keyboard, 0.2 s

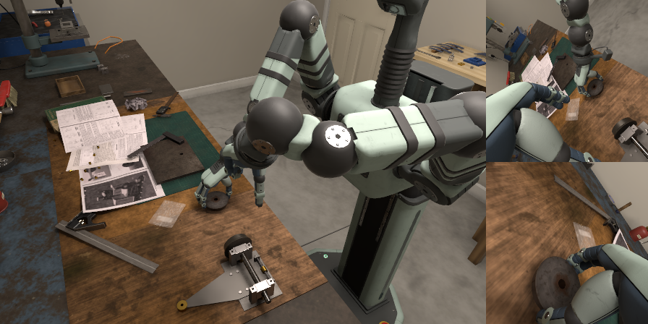R -71 628 664, 0 100 0, -90 0 -43, 57, tips 13 6 105, 20 78 105, 4 74 105, -8 36 47. L 8 387 446, 0 100 0, 44 0 -90, 79, tips 12 5 104, 20 -85 105, 5 -88 105, -9 -34 55. Base. Camera 1544, 0 60 80, 100 0 0

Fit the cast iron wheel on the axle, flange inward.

R> r7 x15 L> w2 x20 thumb 0 -7 0 index 0 7 0 middle 0 8 0
